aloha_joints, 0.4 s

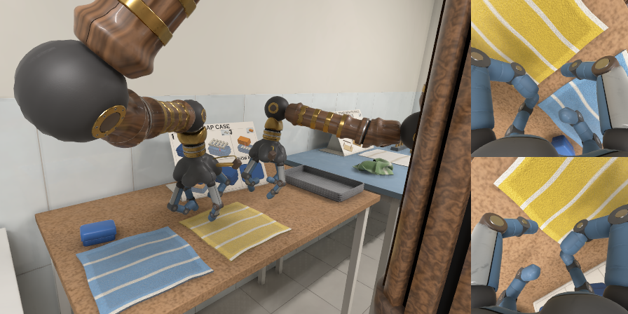R joints 53 9 -84 98 18 -95 21, 512 -19 914, -2 16 -99, 98 20 1, 61, tips 0 -39 177, 34 0 132, 0 42 179, -34 0 132. L joints 85 43 -124 110 40 -76 53, 467 220 911, 4 -16 -99, -98 -18 -1, 61, tips 0 39 177, 34 0 132, 0 -42 179, -34 0 132. Torso joints 631. Base. Camera -227 548 1292, 82 -51 -27, -52 -86 4
[1.483, 0.759, -2.160, 1.928, 0.701, -1.320, 0.923, 0.31, 0.000, 0.039, 0.177, 0.034, 0.000, 0.132, 0.000, -0.042, 0.179, -0.034, 0.000, 0.132, 0.934, 0.160, -1.458, 1.716, 0.313, -1.658, 0.366, 0.31, 0.000, -0.039, 0.177, 0.034, 0.000, 0.132, 0.000, 0.042, 0.179, -0.034, 0.000, 0.132, 0.631, 0.000, 0.000, 0.000]

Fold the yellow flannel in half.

[1.484, 0.755, -2.159, 1.928, 0.708, -1.317, 0.921, 0.31, 0.000, 0.039, 0.177, 0.034, 0.000, 0.132, 0.000, -0.041, 0.178, -0.034, 0.000, 0.132, 0.945, 0.148, -1.465, 1.715, 0.305, -1.653, 0.377, 0.31, 0.000, -0.039, 0.177, 0.034, 0.000, 0.132, 0.000, 0.042, 0.178, -0.035, 0.000, 0.132, 0.631, 0.000, 0.000, 0.000]
